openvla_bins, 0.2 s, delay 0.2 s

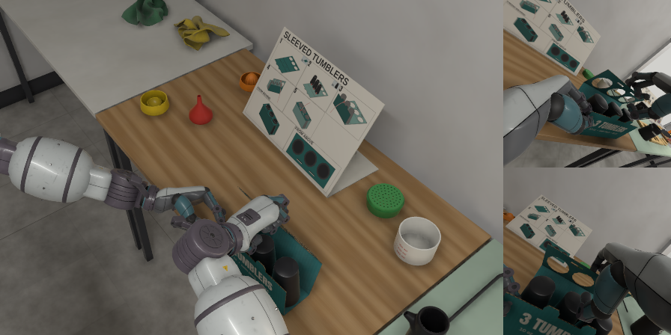R 42 140 1188, 32 40 86, 68 -73 9, 27, tips 24 25 133, 25 91 135, 9 54 92. L -84 151 1284, 64 73 -25, -73 46 -51, 0, tips 23 -50 153, 32 -65 154, 5 -67 154. Base. Camera 1125, 0 -68 -73

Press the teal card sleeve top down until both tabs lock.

119 140 130 146 141 115 58 128 128 128 128 129 129 127 129 128 128 128 128 128 128 128 0 128 128 128 128 128 128 128 128 128 128 128 128
